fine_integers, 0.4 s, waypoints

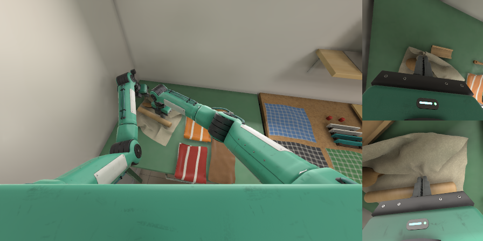R 647 117 795, 1 3 -100, -51 -86 -3, 3. L 775 224 858, 39 -27 -88, -17 -96 21, 3. Base. Head 0 55. Camera 129 1 1505, 57 0 -82, 0 -100 0
64749,11668,79475,-30027,8220,-24,278,77468,22428,85764,28210,-1839,6147,284,0,0,0,2,9610

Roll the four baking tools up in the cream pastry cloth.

64767,11659,79454,-30016,8244,-44,0,77469,22428,85761,28204,-1836,6145,553,6,15,4,4,9579
